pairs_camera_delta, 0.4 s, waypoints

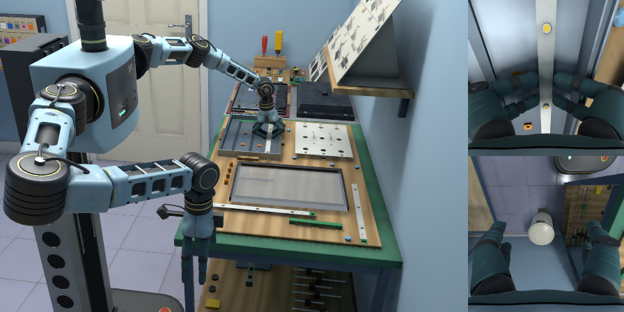R -77 227 977, -2 88 47, 13 -47 88, 112, tips 19 -66 131, 19 66 131, -19 66 131, -19 -66 131. L 145 -71 1762, 12 87 47, 98 -4 -17, 18, tips 19 17 108, 19 -17 109, -19 -16 108, -19 17 109. Base. Camera 777, 2 -88 -47

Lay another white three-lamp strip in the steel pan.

R: position x=+0 y=+0 z=+0 | L: position x=-8 y=-28 z=-32 rotation rx=+0.1 ry=+2.7 rz=+1.9 grip=+1 thumb thumb_x=+0 thumb_y=+1 thumb_z=+1 index index_x=+0 index_y=+0 index_z=+0 middle middle_x=+0 middle_y=+0 middle_z=+0 ring ring_x=+0 ring_y=+0 ring_z=+0 | base forward=+0 left=+0 turn_left=+0.0
